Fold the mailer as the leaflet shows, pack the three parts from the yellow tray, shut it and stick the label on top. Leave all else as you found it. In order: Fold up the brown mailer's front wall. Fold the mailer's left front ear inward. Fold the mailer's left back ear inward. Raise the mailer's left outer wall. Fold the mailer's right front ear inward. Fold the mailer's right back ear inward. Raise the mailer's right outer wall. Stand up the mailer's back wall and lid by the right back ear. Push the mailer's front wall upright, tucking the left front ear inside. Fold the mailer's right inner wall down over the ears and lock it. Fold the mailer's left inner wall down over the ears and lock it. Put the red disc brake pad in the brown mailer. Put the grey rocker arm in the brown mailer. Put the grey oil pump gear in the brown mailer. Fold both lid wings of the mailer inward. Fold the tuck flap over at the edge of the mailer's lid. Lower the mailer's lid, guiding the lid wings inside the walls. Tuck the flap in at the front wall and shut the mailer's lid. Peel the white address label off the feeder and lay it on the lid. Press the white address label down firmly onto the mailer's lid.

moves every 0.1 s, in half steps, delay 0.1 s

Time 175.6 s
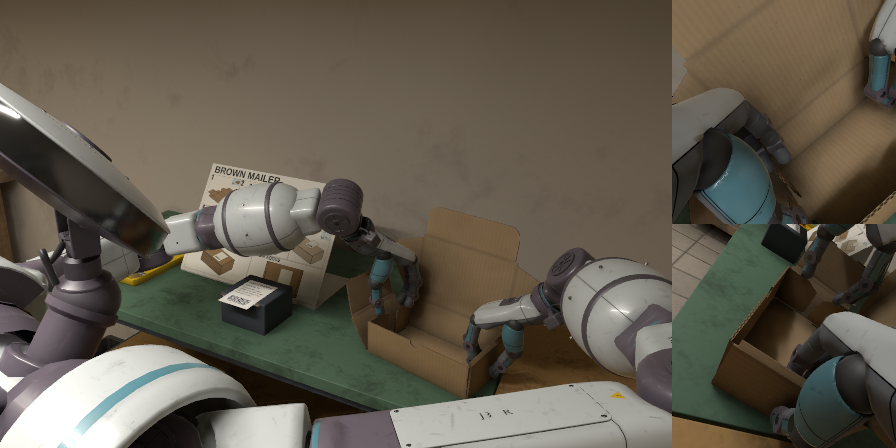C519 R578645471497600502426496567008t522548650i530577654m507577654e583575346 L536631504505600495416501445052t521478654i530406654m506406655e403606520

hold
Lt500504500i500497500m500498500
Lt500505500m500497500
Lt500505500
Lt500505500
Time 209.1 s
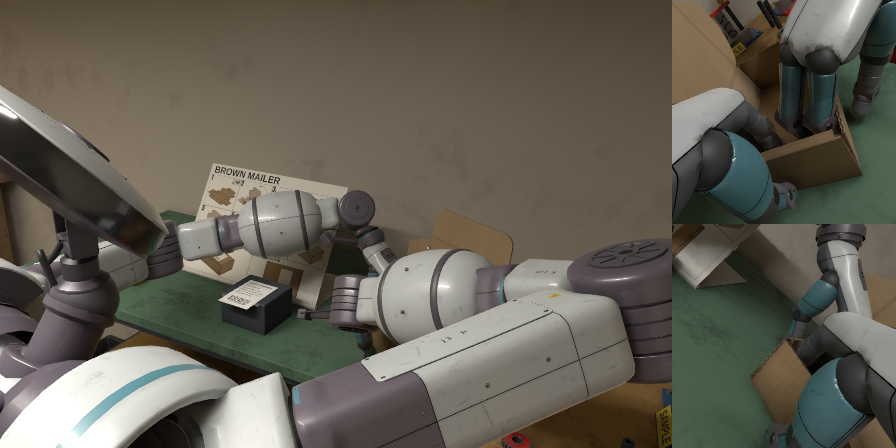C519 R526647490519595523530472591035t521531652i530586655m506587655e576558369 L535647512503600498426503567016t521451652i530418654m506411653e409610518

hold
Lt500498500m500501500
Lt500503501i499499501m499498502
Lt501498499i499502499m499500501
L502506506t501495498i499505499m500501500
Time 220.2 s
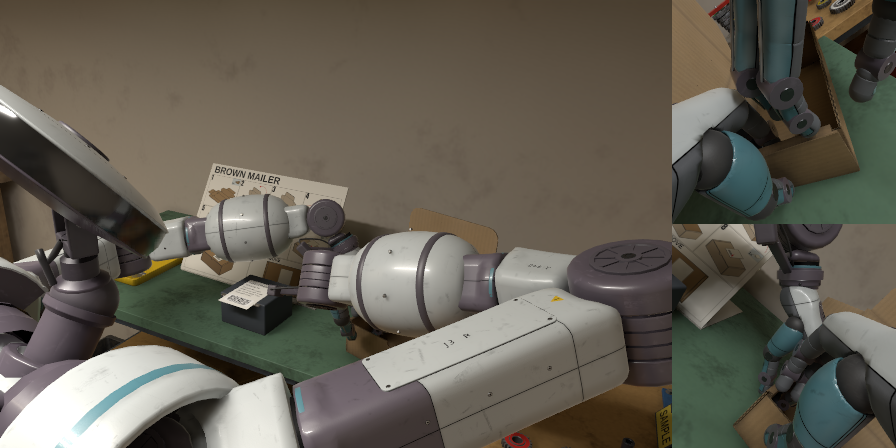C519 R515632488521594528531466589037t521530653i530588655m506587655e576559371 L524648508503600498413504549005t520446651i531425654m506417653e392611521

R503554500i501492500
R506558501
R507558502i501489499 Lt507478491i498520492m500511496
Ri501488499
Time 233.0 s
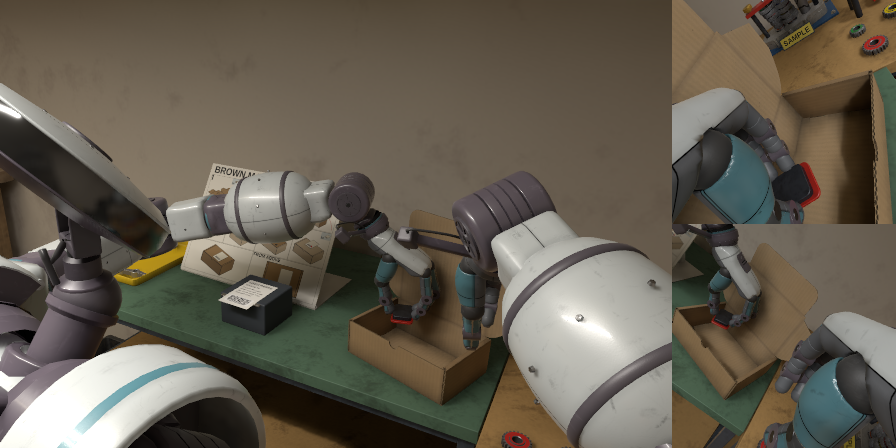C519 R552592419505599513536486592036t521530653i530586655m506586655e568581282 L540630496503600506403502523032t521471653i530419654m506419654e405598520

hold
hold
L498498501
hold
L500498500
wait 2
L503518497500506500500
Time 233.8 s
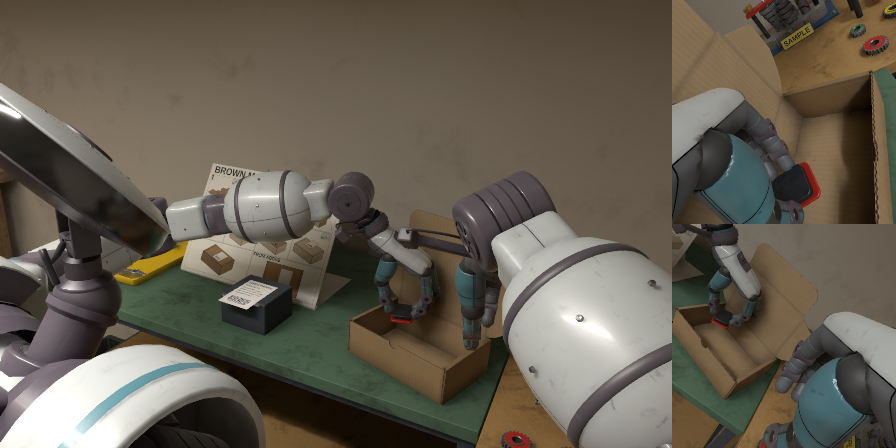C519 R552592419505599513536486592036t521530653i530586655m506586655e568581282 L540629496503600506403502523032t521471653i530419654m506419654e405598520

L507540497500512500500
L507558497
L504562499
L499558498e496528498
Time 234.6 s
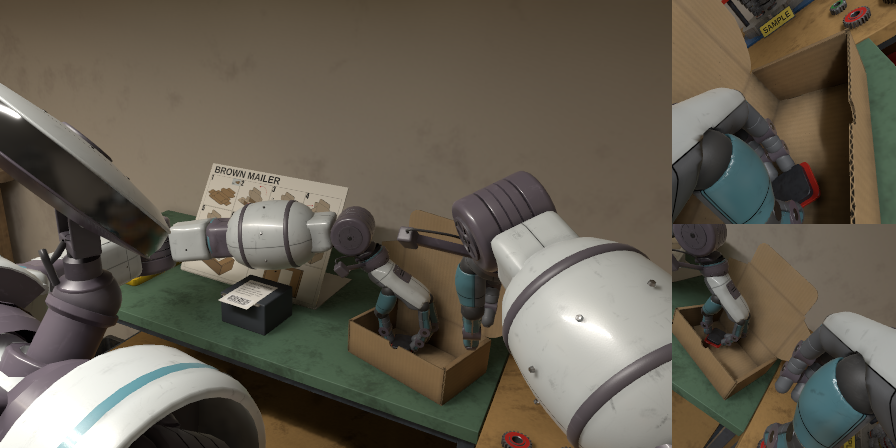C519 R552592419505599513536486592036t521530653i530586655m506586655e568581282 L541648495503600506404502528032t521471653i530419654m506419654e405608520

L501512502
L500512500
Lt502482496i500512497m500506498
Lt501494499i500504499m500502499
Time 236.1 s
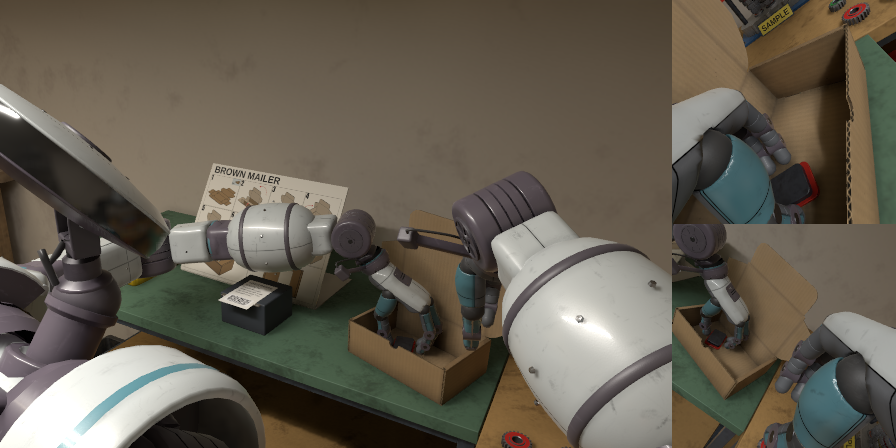C519 R552592418505599513536486592036t521530653i530586655m506586655e568581282 L542649495503600506404501528047t521475652i529406654m506409654e405609519

Lt501503501i500500501
Lt501502501
L498508501t501493499i500504499m500503499
L498484501t502485498i500510498m500506499
L498456501t502483497i500511498
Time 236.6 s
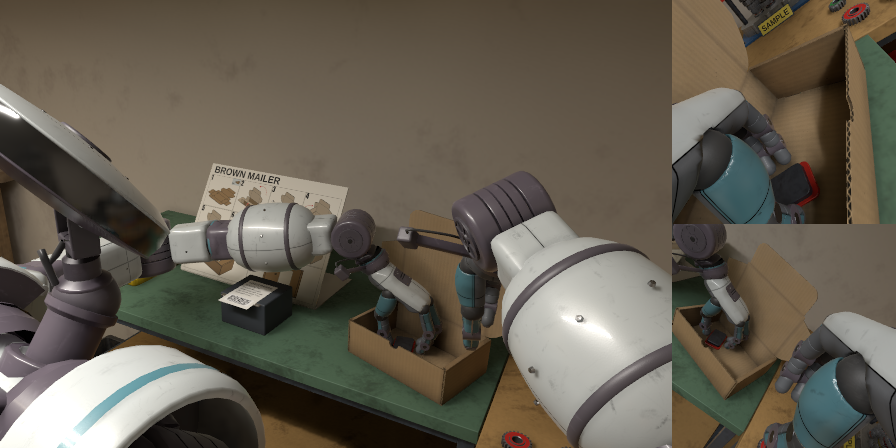C519 R552592419505599513536486592036t521530653i530586655m506586655e568581282 L541649495503600506404501528045t521474653i529408655m506410654e405609519

L500426500t500506501i500497501m500497501e505460503
L499414498t499508502i500496502m500499501e505454503
L489420493t499504502i500500501m500503501e498456504
L476438486500498500500i500505500
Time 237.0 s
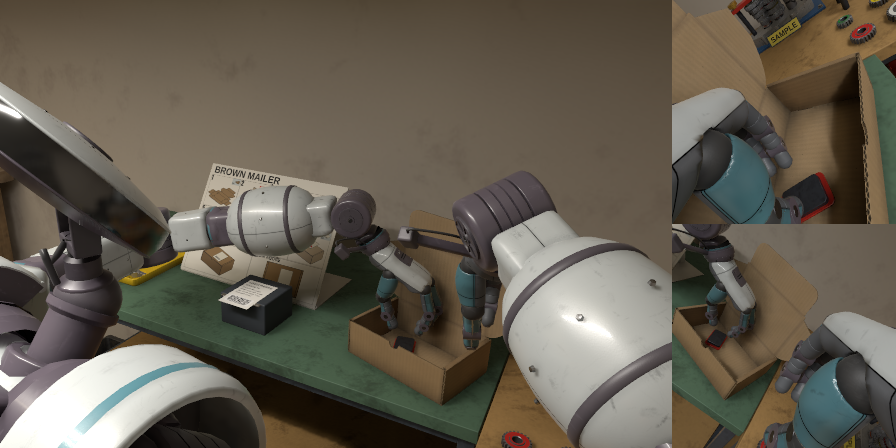C519 R552592419505599513536486592036t521530653i530586655m506586655e568581282 L541636495504600506404502528037t522469653i529412654m506411654e406602520

L451454475500496500500t500499500i500501500m499500500
L428468465498492501500t500494499i500504499m500502499
L410474465498490501500t500499500i500501500m500502500
L401478472498488501500t500497500i500503500m500502500e412484512
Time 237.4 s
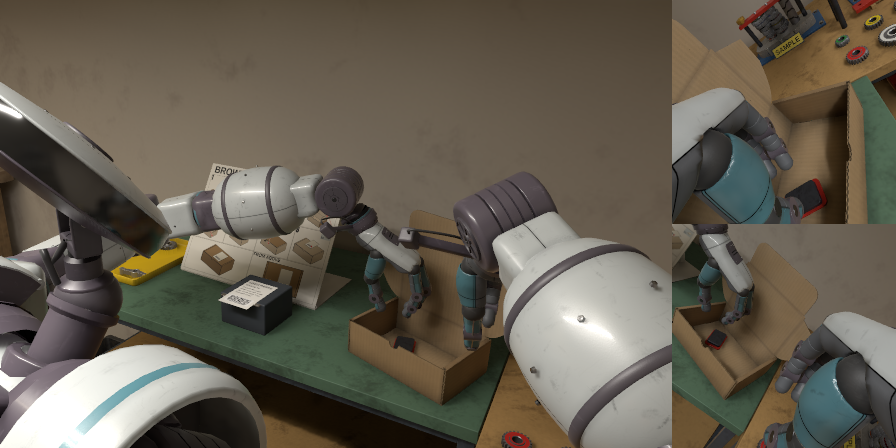C519 R552592419504599513536486592036t521530653i530586655m506586655e568581282 L532625491503600506403502525031t522467653i529416654m506415654e399597522

L395486500498480501500t501490498i500507499m500504499e397484509
L393492530497472500500t500502500i501500500m500501500e384492503
L389498551497468500500e377496497
L386502559496466501500m500498501e376496490
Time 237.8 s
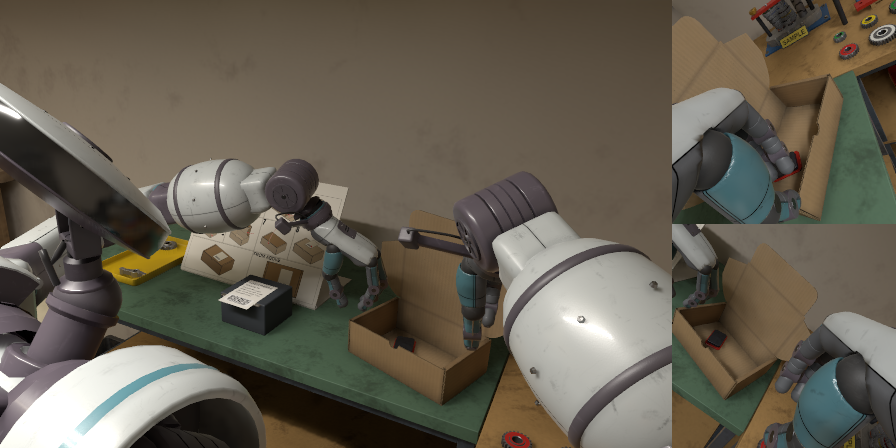C519 R552592419504599513536486592036t521530653i530586655m506586655e568581282 L510621490503600506401503511020t522460652i530421654m506419654e377595524

L384502560497464503500m500499500e374498484
L384500560498464501500e377498476
L384500560498466501500e374494468
L383500561498466501500
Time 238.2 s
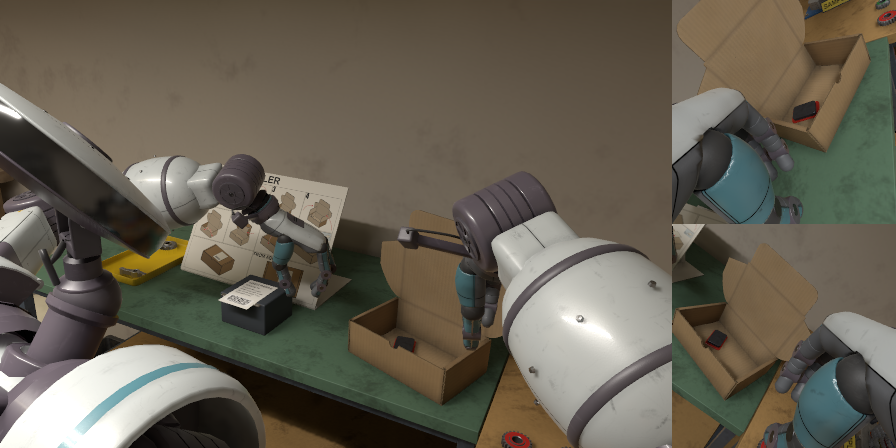C519 R552592419504599513536486592036t521530653i530586655m506586655e568581282 L486622502502600505401503485029t522467653i530417654m506417654e350594520

L384500563498466501500
L385500562497466500500
L384500560497466500500e389492443
L384500560498464501500e394488439
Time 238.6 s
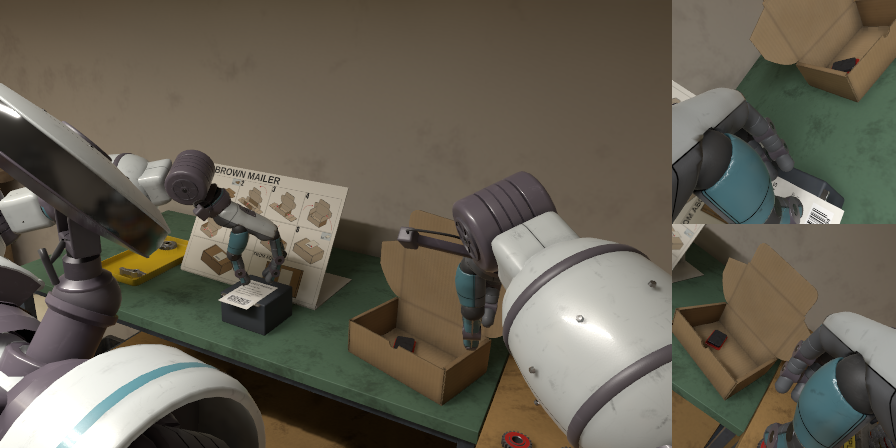C519 R552592419504599513536486592036t521530653i530586655m506586655e568581282 L461622515502600504408503461029t522467653i530417654m506417654e324594510

L384500560498464501500e402488436
L384500560498466501500
L383502561498466501500
L384500563500466500500
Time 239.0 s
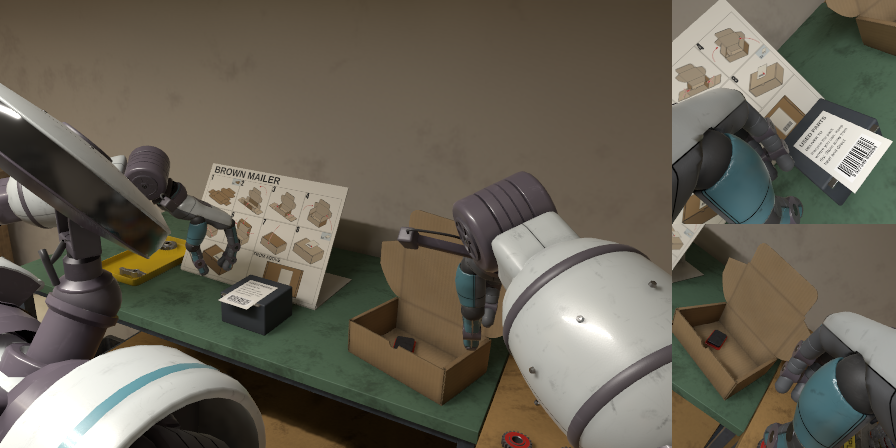C519 R552592419504599513536486592036t521530653i530586655m506586655e568581282 L436622528501600503421503439029t522467653i530417654m506417654e303592496

L385500562500464500500
L384500560498464501500
L387502561498466501500
L392504564498468501500
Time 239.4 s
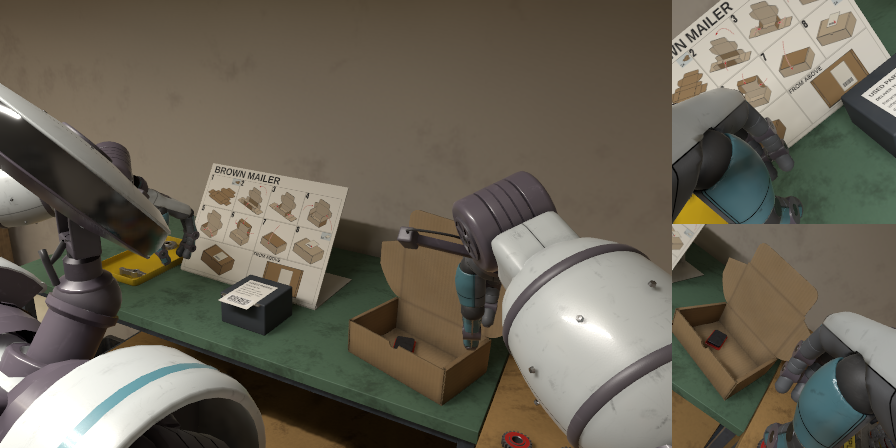C519 R552592419504599513536486592036t521530653i530586655m506586655e568581282 L411622541501600502440502420029t522467653i530417654m506417654e288590482

L409518576500474500500
L430532585500480500500
L449544593501486502500
L461550595501490502500
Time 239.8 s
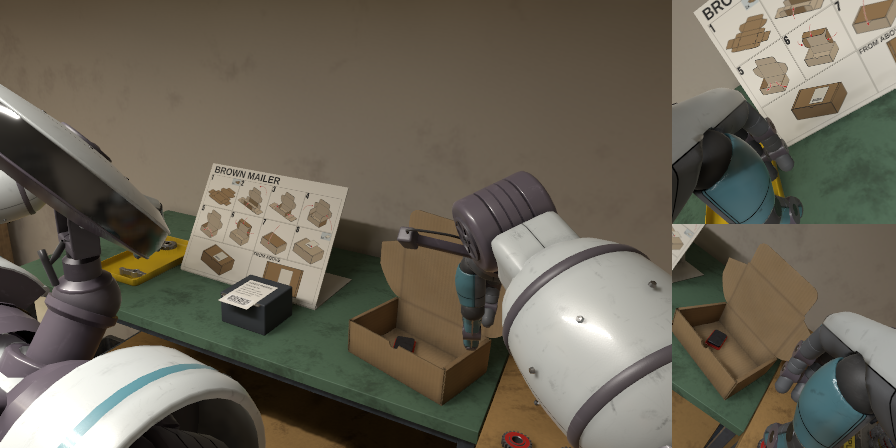C519 R552592418505599513536486592036t521530653i530586655m506586655e568581282 L391625556501600501456501410029t522467653i530417654m506417654e282588474

L473550578501494502500
L480548555501496502500
L491548528
L498546510
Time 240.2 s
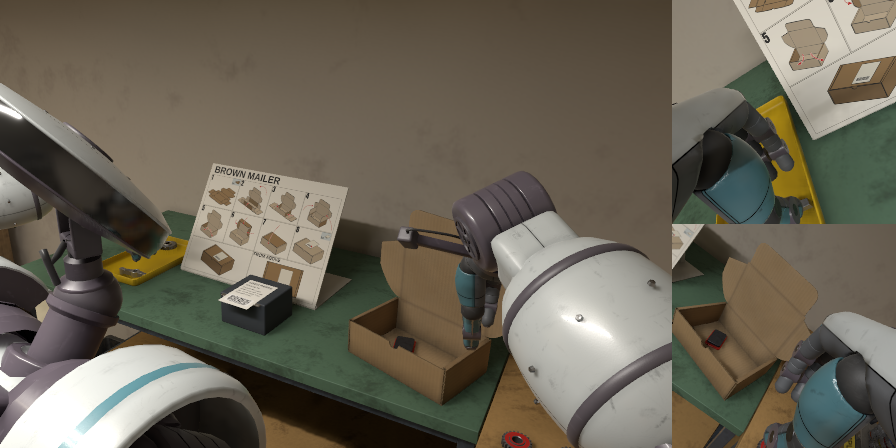C519 R552592419505599513536486592036t521530653i530586655m506586655e568581282 L385634571501600500461501408029t522467653i530417654m506417654e284590477

L501530502
L502510499502500499500
L502502499
hold
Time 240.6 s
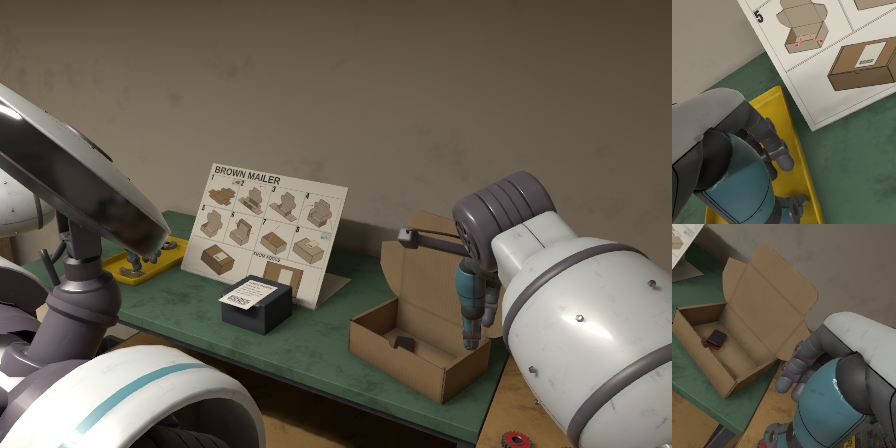C519 R552592419505599513536486592036t521530653i530586655m506586655e568581282 L384642574500600501461501408029t522467653i530417654m506417654e284590477

hold
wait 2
L502500499
hold
hold
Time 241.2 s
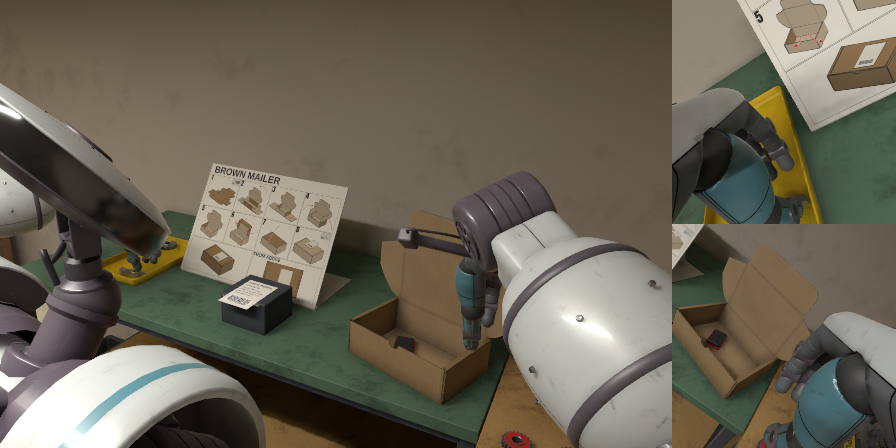C519 R552592419505599513536486592036t521530653i530586655m506586655e568581282 L384642574501600501461501408029t522467653i530417654m506417654e284590477

hold
L501506502
L504514505
L504522505
L501526502
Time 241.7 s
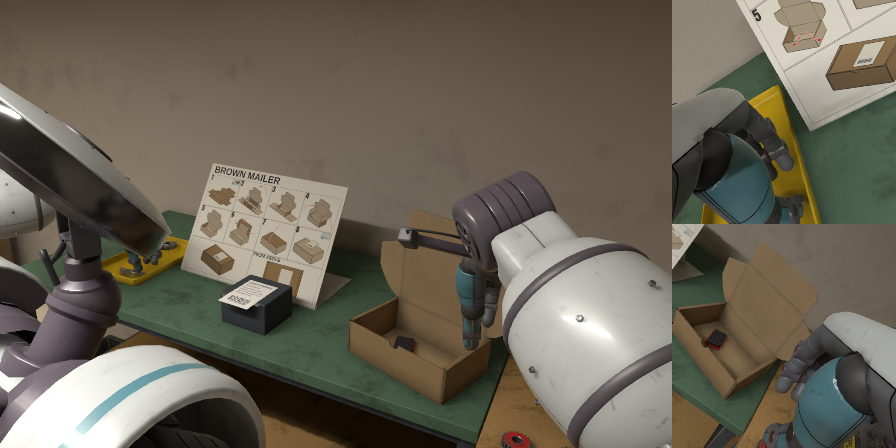C519 R552592419505599513536486592036t521530653i530586655m506586655e568581282 L385643574501600501461501408029t522467653i530417654m506417654e284590477

L500524500
L500520500
L502518499i499500500
L502516499
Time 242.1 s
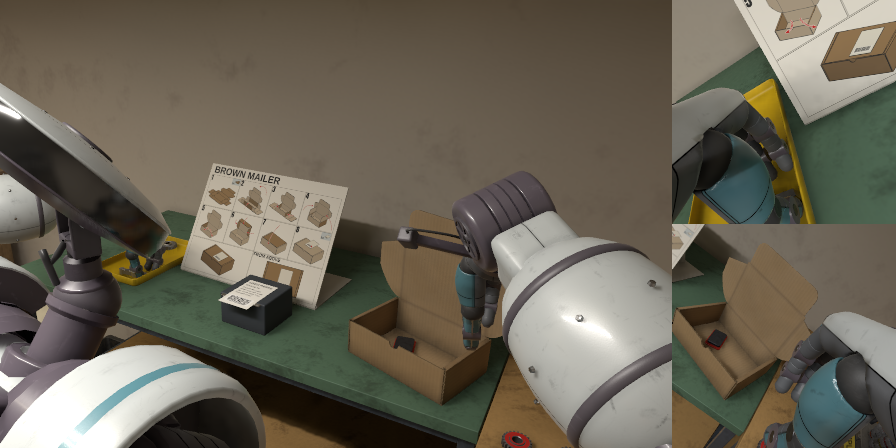C519 R552592419505599513536486592036t521530653i530586655m506586655e568581282 L385648574501600501462501408029t522467653i530417654m506417654e284590477

L500516500
L500514500t500498500i500501500m500501500
L500510500t501493499i500505499m500502499
Lt501488498i500508498m500504499
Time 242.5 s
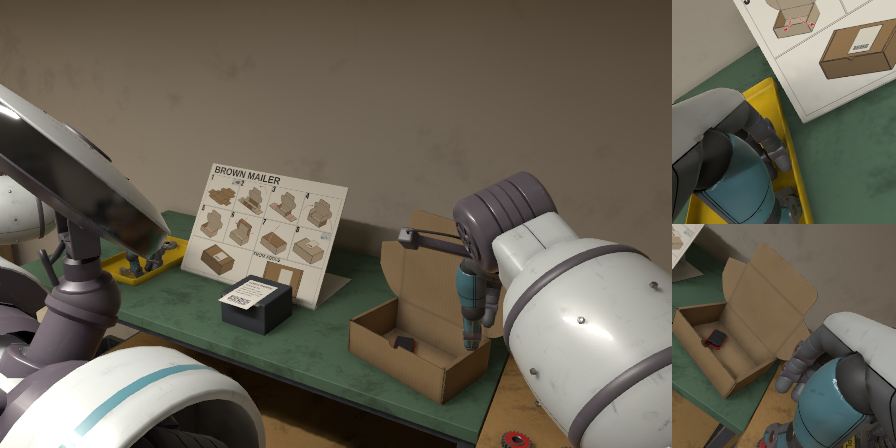C519 R552592418505599513536486592036t521530653i530586655m506586655e568581282 L385648574501600501462501408028t521466652i529417654m506418654e285590478

hold
L501508502t501494499m500501500
Lt500501500i500499500m500499500
Lt500504501i501497501
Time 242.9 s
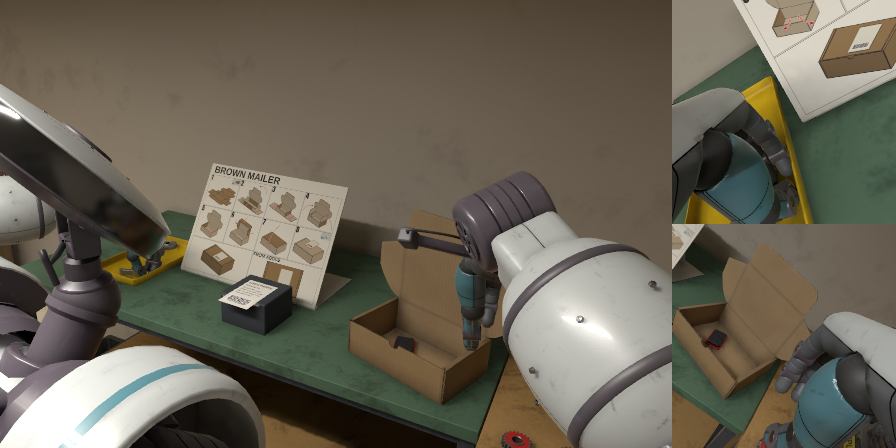C519 R552592418505599513536486592036t521530653i530586655m506586655e568581282 L385649574501600501462501408014t522457651i529424653m506421653e285590478

Lt500505501m500498500
Lt500499500i500501500m500502500
Lt501491498i500507498m500505499
Lt501485496i500511497m500507498
Lt501486496m500506499
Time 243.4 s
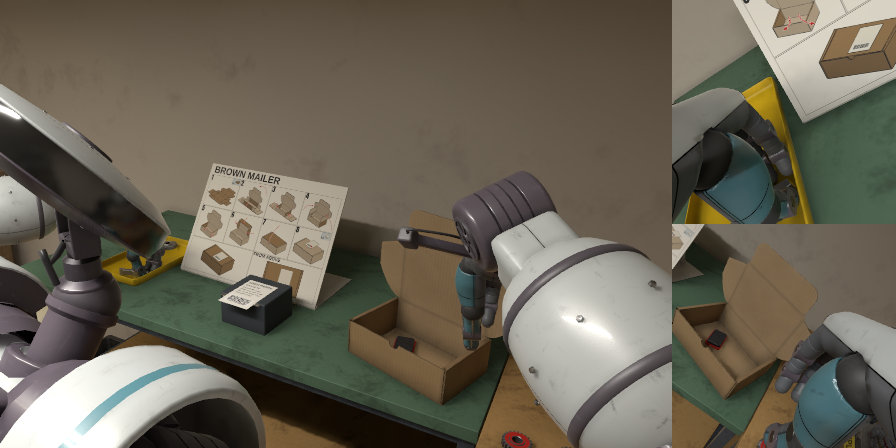C519 R552592419505599513536486592036t521530653i530586655m506586655e568581282 L385649574501600501462501408012t522456651i529424653m506422653e285590478

Li500509497m500505499
Lt501489496i500510497
hold
Lt502488496m501504499
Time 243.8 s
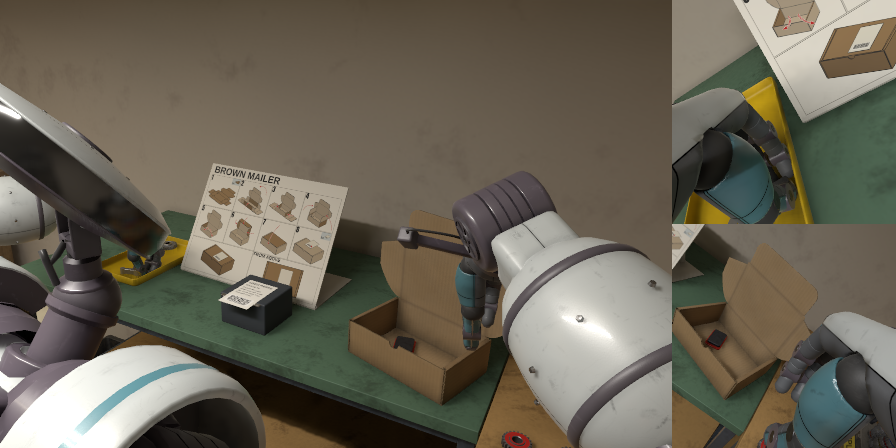C519 R552592419505599513536486592036t521530653i530586655m506586655e568581282 L385649574501600501462502408005t522451650i530427652m506426653e284590477

Li499511497m501505499
L500500500
L500494500
L500484500t502486495i500511496m500505498
